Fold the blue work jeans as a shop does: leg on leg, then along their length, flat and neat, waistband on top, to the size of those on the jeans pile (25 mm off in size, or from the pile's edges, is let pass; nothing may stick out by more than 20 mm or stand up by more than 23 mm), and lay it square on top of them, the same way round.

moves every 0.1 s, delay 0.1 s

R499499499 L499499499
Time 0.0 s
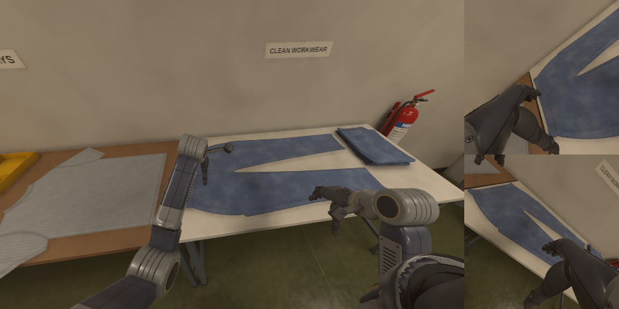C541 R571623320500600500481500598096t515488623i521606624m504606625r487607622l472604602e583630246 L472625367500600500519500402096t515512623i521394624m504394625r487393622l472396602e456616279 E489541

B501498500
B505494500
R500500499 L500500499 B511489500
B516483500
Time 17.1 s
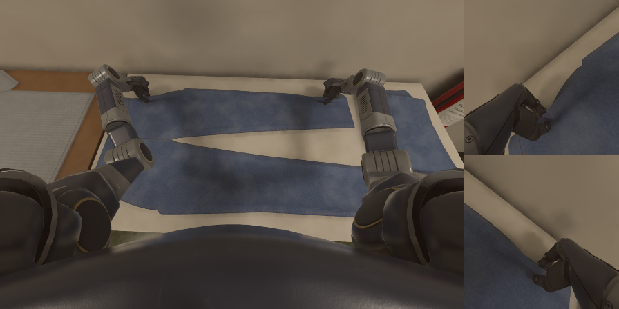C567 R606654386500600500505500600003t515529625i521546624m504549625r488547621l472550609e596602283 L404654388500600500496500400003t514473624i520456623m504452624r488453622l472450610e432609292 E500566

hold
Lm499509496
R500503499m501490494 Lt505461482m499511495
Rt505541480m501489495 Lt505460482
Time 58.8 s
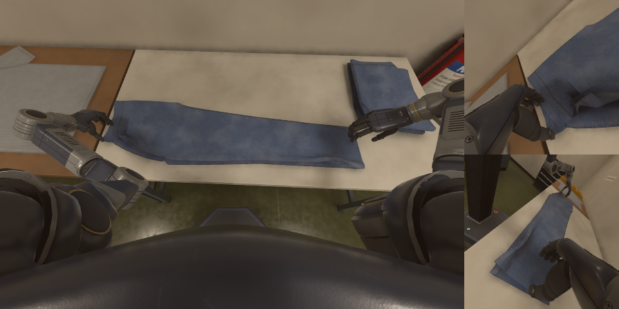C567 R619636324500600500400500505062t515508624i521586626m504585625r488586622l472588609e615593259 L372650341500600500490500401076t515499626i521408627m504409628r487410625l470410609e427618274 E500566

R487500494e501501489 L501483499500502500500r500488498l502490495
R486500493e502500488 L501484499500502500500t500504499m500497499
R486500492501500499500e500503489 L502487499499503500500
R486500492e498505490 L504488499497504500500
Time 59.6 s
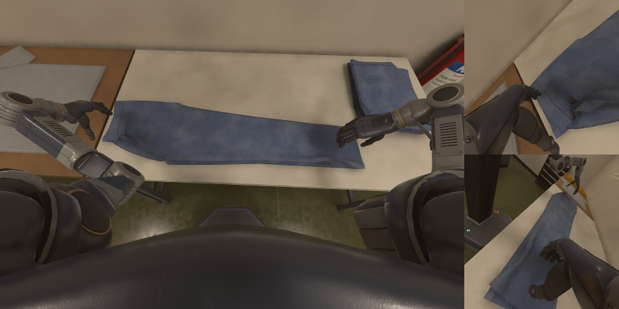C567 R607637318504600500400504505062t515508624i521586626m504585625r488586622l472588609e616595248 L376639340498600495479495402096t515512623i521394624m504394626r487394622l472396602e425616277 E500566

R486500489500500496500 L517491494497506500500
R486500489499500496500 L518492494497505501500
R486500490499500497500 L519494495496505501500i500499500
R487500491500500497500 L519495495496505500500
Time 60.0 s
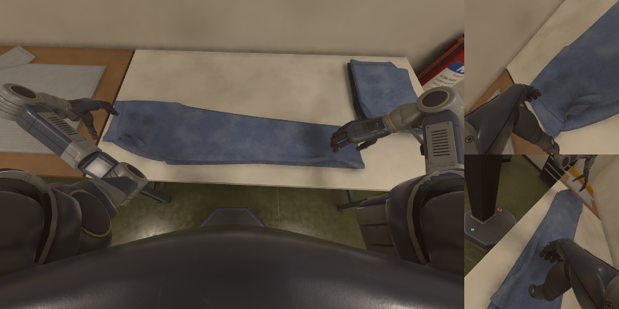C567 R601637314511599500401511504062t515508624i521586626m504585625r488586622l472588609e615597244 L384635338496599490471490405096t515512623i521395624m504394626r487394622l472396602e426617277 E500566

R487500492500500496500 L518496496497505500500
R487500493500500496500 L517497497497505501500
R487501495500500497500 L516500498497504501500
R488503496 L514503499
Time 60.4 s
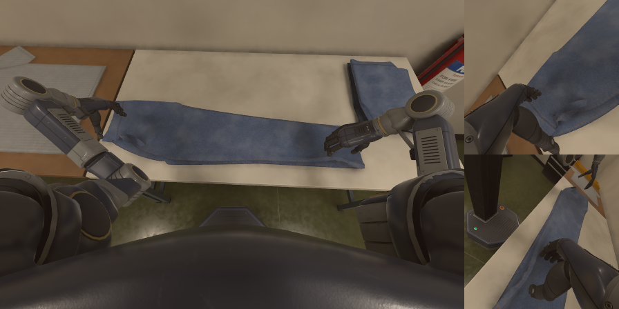C567 R595637311517599500402517504062t515508624i521586626m504585625r488586622l472588609e612600240 L393634337494599485464484408096t515512623i521394624m504394626r487394622l472396602e429618276 E500566

R490506497 L512507499
R491508497e498502498 L510509499
R493508497e498501498 L508510499
R494507498 L506508499
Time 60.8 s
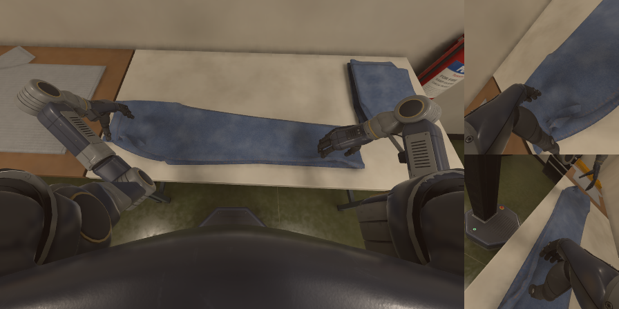C567 R591640310517599499402517505062t515508624i521586626m504585625r488586622l472588609e611601239 L397637337494599485464484408096t515512623i521394624m504394626r487394622l472396602e432620274 E500566

R496505499 L504506499
R497503499 L503504500
hold
hold
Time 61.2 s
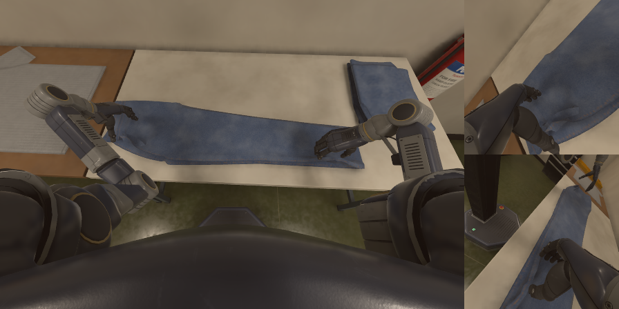C567 R590643310517599499402517505062t515508624i521586626m504585625r488586622l472588609e610602239 L399640337494599485464484408096t515512623i521394624m504394626r487394622l472396602e433621272 E500566

R500499499500500499500
hold
hold
R500501499 L500501499
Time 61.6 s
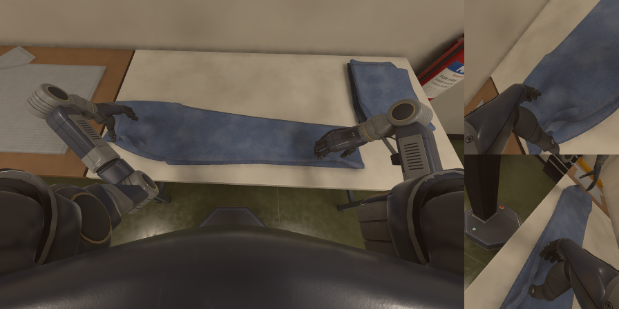C567 R590642310518598499402518505062t515508624i521586626m504585625r488586622l472588609e610602239 L399640337494599485464484408096t515512623i521394624m504394626r487394622l472396602e434621272 E500566

R501502499 L500503498
R502504499 L499505498
R502505499 L499507498
R503507499 L499509497
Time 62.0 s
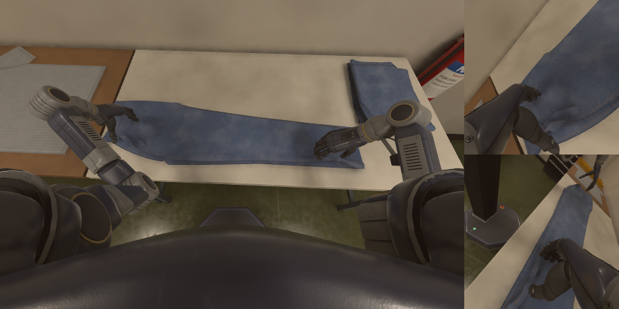C567 R591644310518598499402518505062t515508624i521586626m504585625r488586622l472588609e610603239 L399642336494599485463484408096t515512623i521394624m504394626r487394622l472396602e434621271 E500566

R505508499 L499511495500501500500
R506508499 L499512494
R506508499500499501500 L498511494501500499500
R506507499 L497508494
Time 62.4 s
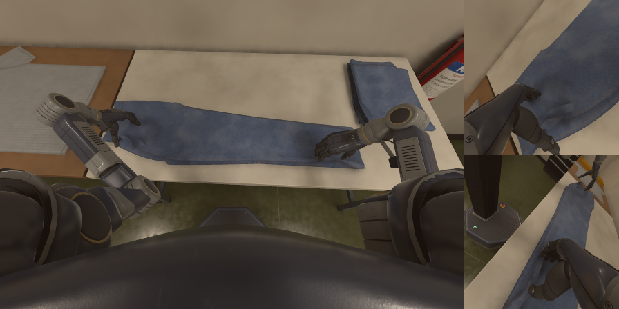C567 R593648310517599499402517504062t515508624i521586626m504585625r488586622l472588609e609603238 L398647334494599485463484409096t515512623i521394624m504394626r487393622l472396602e435623268 E500566

R507505499 L498506492
R508503499 L497505491
R509502499 L496503491
R510501499 L496501490
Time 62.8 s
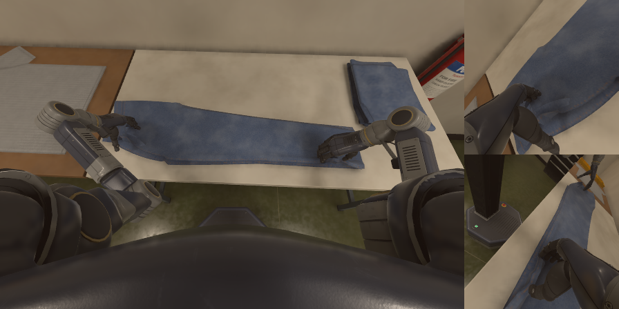C567 R597650310517599499401517504062t515508624i521586626m504585625r488586622l472588609e609603238 L397650331495599486463485408096t515512623i521394624m504394626r487393622l472396602e436624266 E500566

R511501498 L495501488
R511500498 L494501487
R512500499 L494501487
R512500499 L495501487
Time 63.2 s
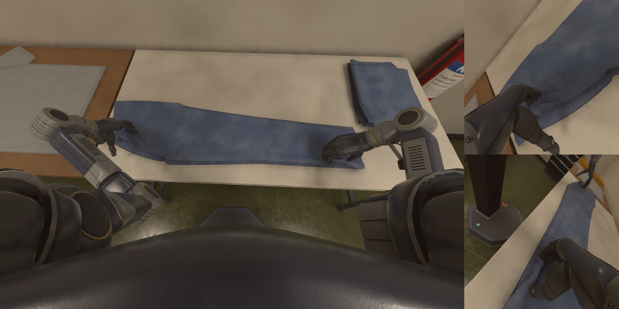C567 R602650310517599499401517504063t515508624i521586626m504585625r488586622l472588609e610602238 L395650326495599486463485408096t515512623i521394624m504394626r487393622l472396602e436624264 E500566

R511500499 L495500488
R511500499 L495500488
R512500498 L495500488
R512499498 L495500488
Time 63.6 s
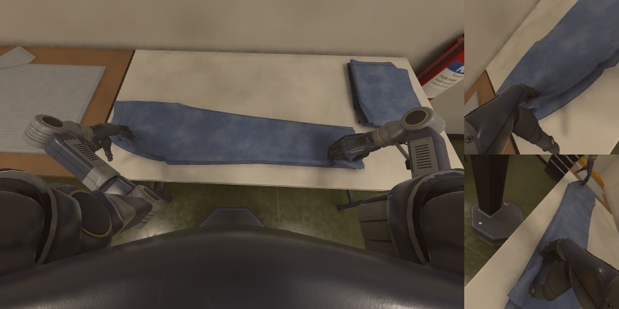C567 R606651310517599499401517504063t515508624i521586626m504585625r488586622l472588609e611601239 L393650322495599486463485408096t515512623i521394624m504394626r487393622l472396602e437625263 E500566

R512499498 L494500488r500501500
R512500499 L494501487
R512500499e506494502 L495501487
R512499499 L495500488m500501500
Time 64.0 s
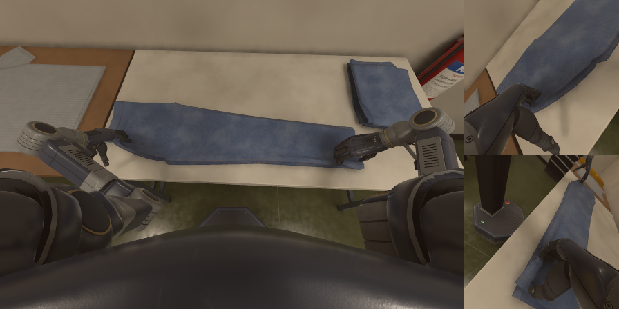C567 R613651309517599499401517504063t515508624i521586626m504585625r488586622l472588609e613598239 L391650316495599486463485408096t515512623i521394624m504393625r487393622l472396602e437625261 E500566

R512499498 L495500489
R510499498 L495500489
R510499499 L495500489
R510500499 L496500491
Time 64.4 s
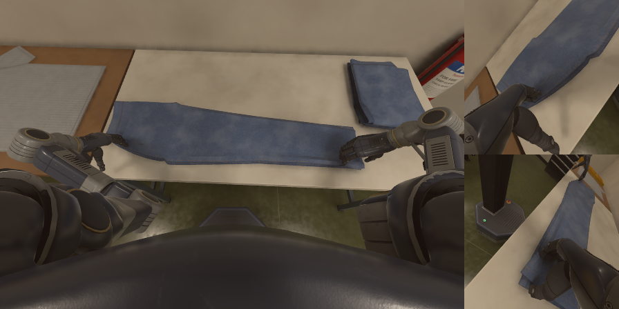C567 R618650309517599499401517504063t515508624i521586626m504585625r488586622l472588609e614597240 L389650311495599486463485408096t515512623i521394624m504393625r487393622l472396602e437626260 E500566

R509500499 L497500492
R508498499 L497498492
R507495500 L497496492
R506492501 L497493493
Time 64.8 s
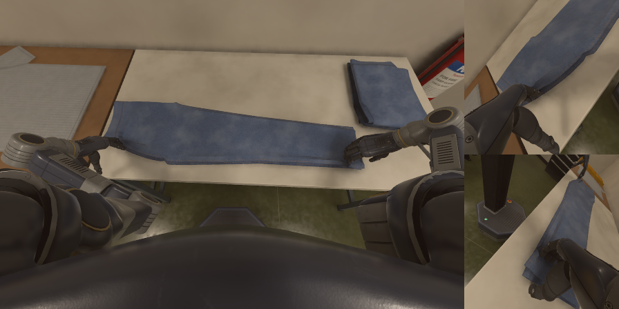C567 R621650309517599499401517504063t515508624i521586626m504585625r488586622l472588609e615596241 L388650309495599486463485408096t515512623i521394624m504394625r487393622l472396602e437626259 E500566

R506489502 L497491494
R505488502 L497490495
R504489502 L497490495
R504490501 L498492496
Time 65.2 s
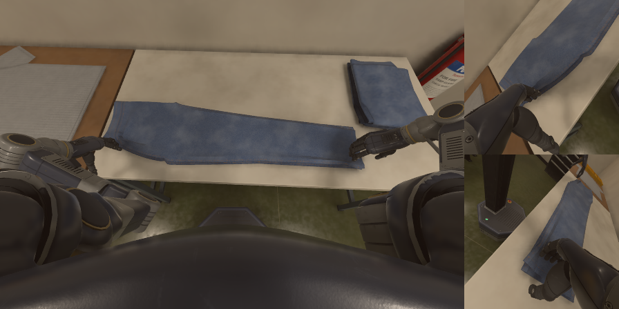C567 R624645310517599499402517504063t515508624i521586626m504585625r488586622l472588609e617593243 L386645306495599486463485408096t515512623i521394624m504394625r487393622l472396602e435625260 E500566

R503491500 L499494497
R501494500 L499495498
R500496500 L499497498
R500498500 L499498499
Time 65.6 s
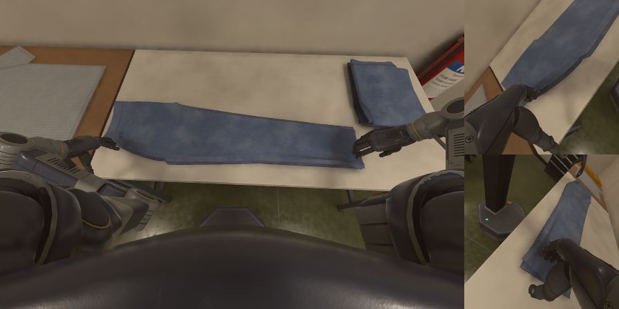C567 R625642311517599499402517504063t515508624i521586626m504585625r488586622l472588609e618592243 L386643305495599486463485408096t515512623i521394624m504394625r487393622l472396602e434625261 E500566

hold
hold
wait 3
L499501499
hold
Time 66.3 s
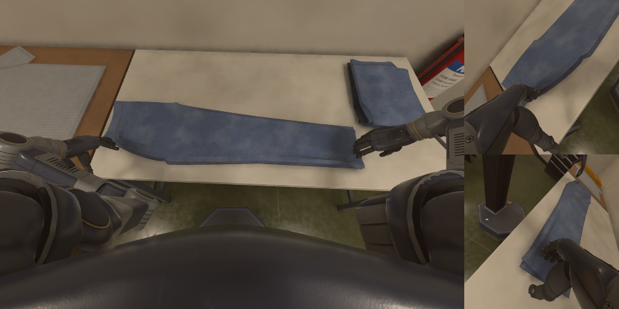C567 R625642311517599499402517504063t515508624i521586626m504585625r488586622l472588609e618592243 L386643305495599486463485408096t515512623i521394624m504394625r487393622l472396602e434625261 E500566

hold
hold
R500499501t500503500r500498500l500498500
R500499503500500502500t500509500i500497500m500498500
R499499505500500504500t500504500i500499500m500499500
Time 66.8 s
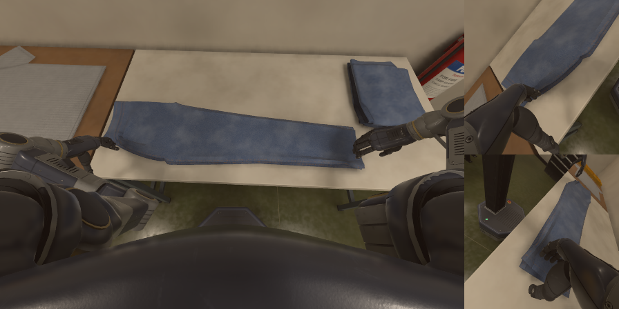C567 R625642312517599499401517504061t515509624i521586626m504585625r488585622l472587610e618591244 L386643305495599486463485408096t515512623i521394624m504394625r487393622l472396602e434625261 E500566

R499499507500500505500t500509500i500496500m500497500
R499499510501500505500t500496500i500499500m500499500
R499499511501501506500t500496500
R499499510500500507500e501494515
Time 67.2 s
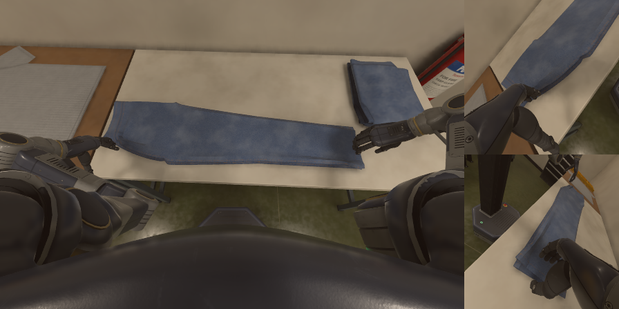C567 R625642316509600500400509504054t515514624i521583626m504583625r488584622l472586609e618591248 L386643305495599486463485408096t515512623i521394624m504394625r487393622l472396602e434625261 E500566

R499500509500500507500e502493516
R499500509501500507500
R499500509501500507500
R499504509500500507500
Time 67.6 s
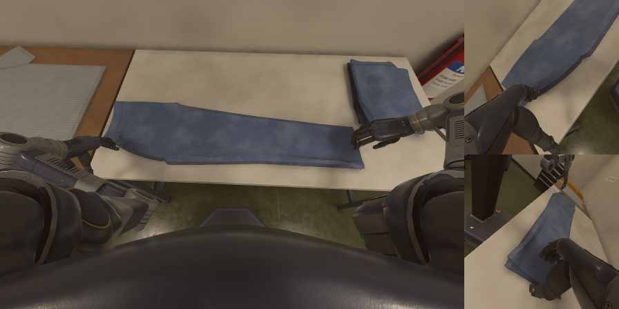C567 R624643320497600500400497504058t515511624i521583626m504583625r488584622l472586609e619589255 L386643305495599486463485408096t515512623i521394624m504394625r487393622l472396602e434625261 E500566

R499509508500500506500
R499512506501500505500
R499512505501500505500
R499509504500500504500
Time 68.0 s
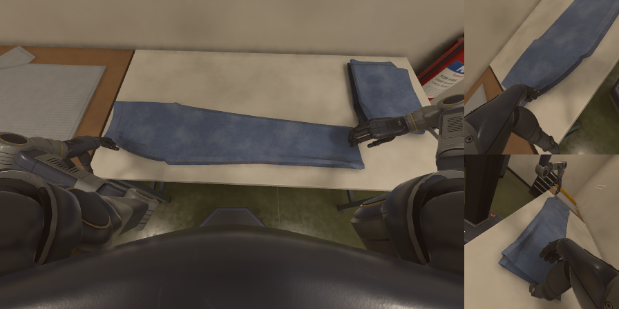C567 R624647324488599500401488504058t515511624i521583626m504583625r488584622l472586609e617588263 L386643305495599486463485408096t515512623i521394624m504394625r487393622l472396602e434625261 E500566

R500505502500500502500
R500502500
hold
hold
R499501498
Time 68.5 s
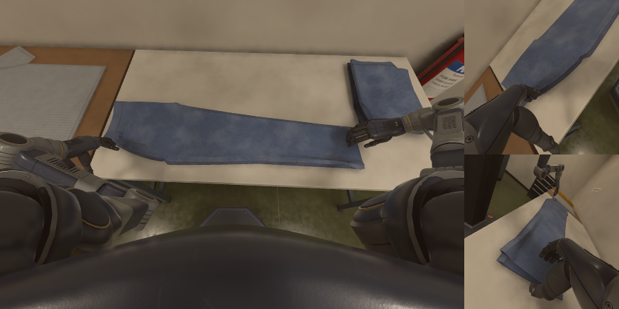C567 R623649325485599500401485504058t515511624i521583626m504583625r488584622l472586609e616588267 L386643305495599486463485408096t515512623i521394624m504394625r487393622l472396602e434625261 E500566

R499502498
R498504499
R497505499
R497506499
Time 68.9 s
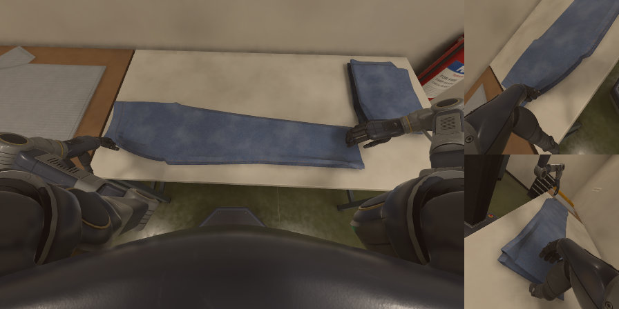C567 R623651325485599500401485504058t515511624i521583626m504583625r488584622l472586609e615589267 L386643305495599486463485408096t515512623i521394624m504394625r487393622l472396602e434625261 E500566

R498505498
R498504498
R498503499501500500500
hold
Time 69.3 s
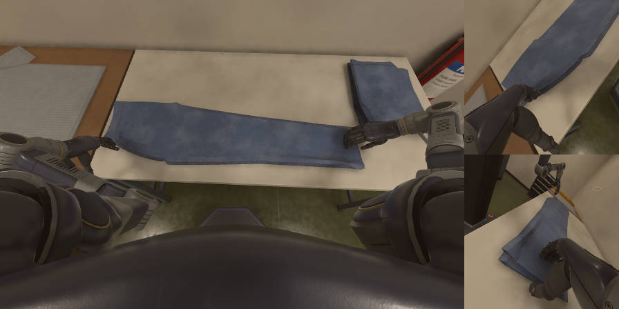C567 R622653324485599500401485504058t515511624i521583626m504583625r488584622l472586609e615590267 L386643305495599486463485408096t515512623i521394624m504394625r487393622l472396602e434625261 E500566

hold
hold
R499501499500500501500
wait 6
Rt499501501
hold
hold
hold
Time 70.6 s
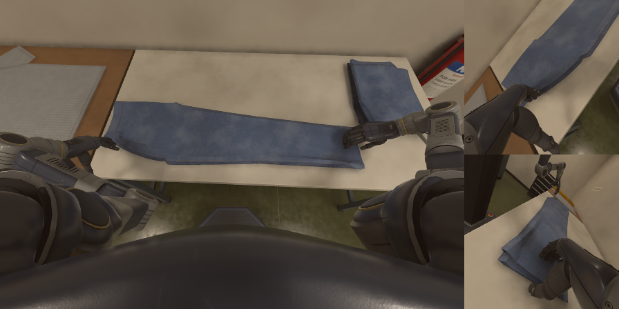C567 R622653325485599501401485504058t515510625i521583626m504583625r488584622l472586609e615590267 L386643305495599486463485408096t515512623i521394624m504394625r487393622l472396602e434625261 E500566

Rt499501500
hold
Rt499503499i500495500m500495500r500495500l500496500
R498501499t500503499
R497501499r500495500l500496500
R496501499t500505500i500495500m500495500r500495500l500496500
R496500499i500495500m500495500r500495500
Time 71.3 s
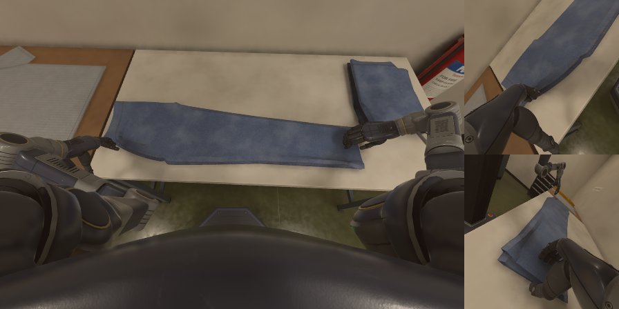C567 R622653325485599501401485504051t515512624i521578626m504579625r488579622l472582610e615590266 L386643305495599486463485408096t515512623i521394624m504394625r487393622l472396602e434625261 E500566

R496500499t500505500i500495500r500495500l500496500
R496500499t500505500i500494500m500495500r500494500l500497500
R497500499t500505500i500494500m500495500r500494500l500496500
R497500499i500494500r500494500l500496500
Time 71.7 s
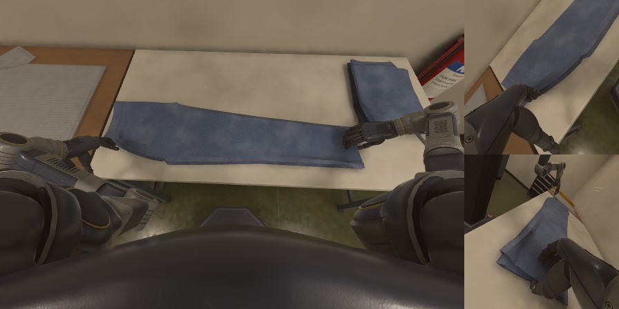C567 R620653325485599501401485504042t515516624i521573626m504574625r488573622l472577610e615591266 L386643305495599486463485408096t515512623i521394624m504394625r487393622l472396602e434625261 E500566

R496500499t500505500i500494500m500495500r500494500l500496500
R496500499t500505500i500494500m500495500r500494500l500496500
R497501499t500505500i500494500r500494500l500495500
R497501499t500505500i500494500m500495500r500494500l500495500
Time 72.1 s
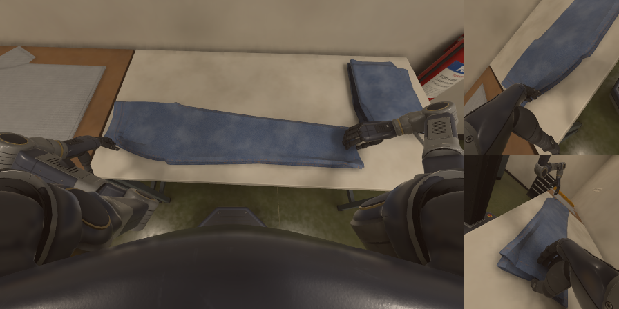C567 R619653325484599501401484504032t515520624i521565626m504567625r488566622l472573610e614592265 L386643305495599486463485408096t515512623i521394624m504394625r487393622l472396602e434625261 E500566

R496501499t500506500i500493500m500495500r500494500l500495500
Rt500506500i500493500m500495500r500494499l500494500
R497500499t500507500i500493499m500495500r500494499l500494500
R497501499t500508499i500492499m500495500r500494500l501494500
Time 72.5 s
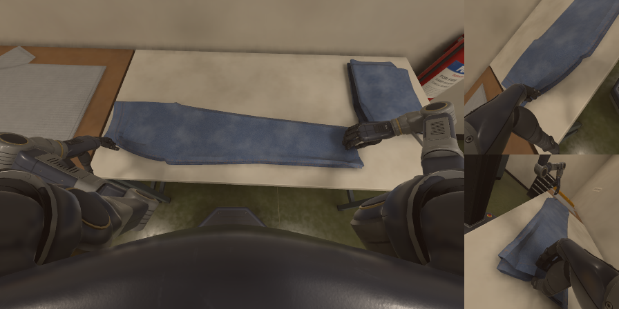C567 R618653325484599501401484504022t515523625i521559626m504562625r488558622l472566610e614592265 L386643305495599486463485408096t515512623i521394624m504394625r487393622l472396602e434625261 E500566

R497501499t500508499i500492499m500495500l501494500
R497501499t500508499m500495500r500495500l500494500
Ri500493498m500495500r500494500l500494500
Rt501502500m500495500l500494500
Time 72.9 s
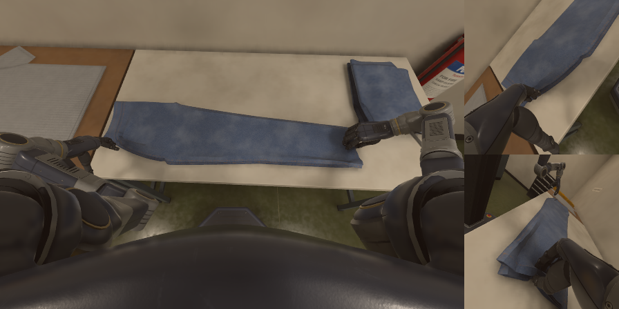C567 R617653325484599501401484504012t514527625i521552626m504556625r488552622l473559610e614593264 L386643305495599486463485408096t515512623i521394624m504394625r487393622l472396602e434625261 E500566

R500502499i500497499m500494499r500496500l500494500
Rm500494499l500494499
Rm500494499
Rt501512497i499495498m500497498
